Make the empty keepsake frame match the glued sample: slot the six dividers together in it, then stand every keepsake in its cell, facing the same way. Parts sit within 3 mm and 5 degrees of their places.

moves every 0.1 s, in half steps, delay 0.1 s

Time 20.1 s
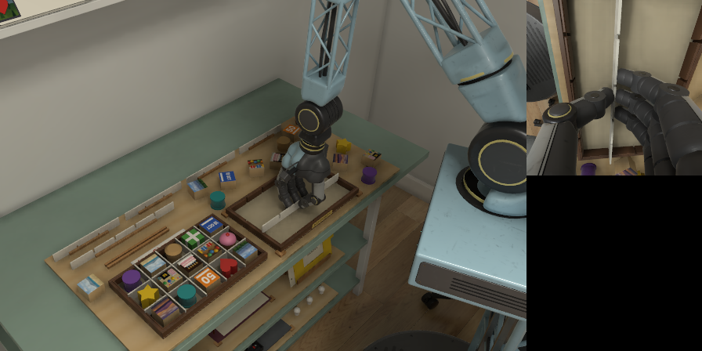C539 R522736517491599508429488569000t500489675i530509677m500509677r470509677e542553501

R499510498
R500510500
R500508500
hold
hold
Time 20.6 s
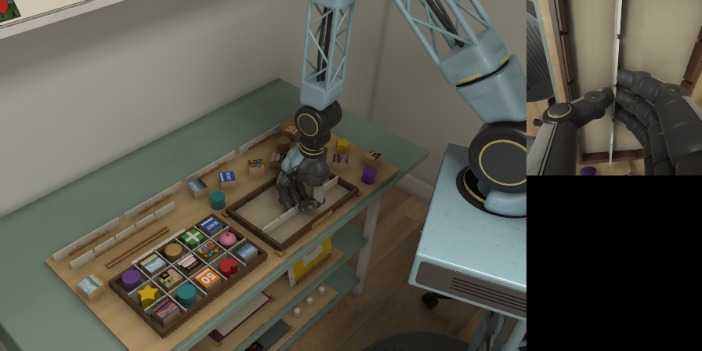C539 R522739517491599508428488569000t500489675i530509677m500509677r470509677e540555502

R500500500
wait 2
Rt500509496i500495498m500495498r500495498
Rt500501500i500499500m500499500r500499500
R500498500t500499500i500501500m500501500r500501500
hold
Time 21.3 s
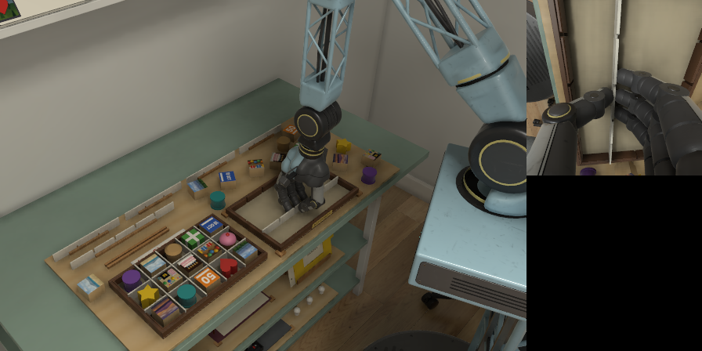C539 R522739517491599508428488569000t500487675i530510678m500510678r470510678e539555502

Rt500500499i500501500m500501500r500501500
Rt500499500i500501500m500501500r500501500
Rt500495500i500506500m500506500r500506500
Rt500493500
Rt500494500
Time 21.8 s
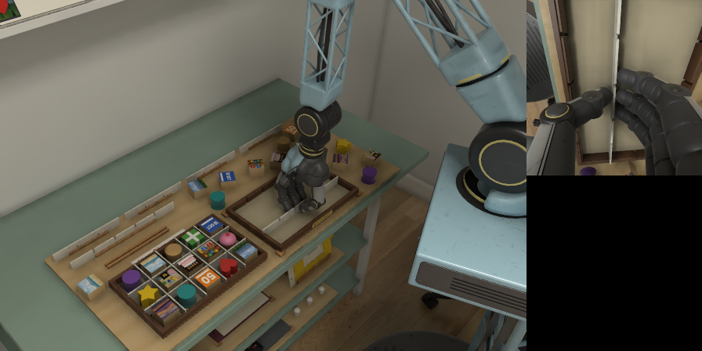C539 R522739517491599508428488569006t500484675i530514678m500514678r470514678e540555502

Rt500497500
Ri500501500m500501500r500501500
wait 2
R500480500
R492460499
R459452488
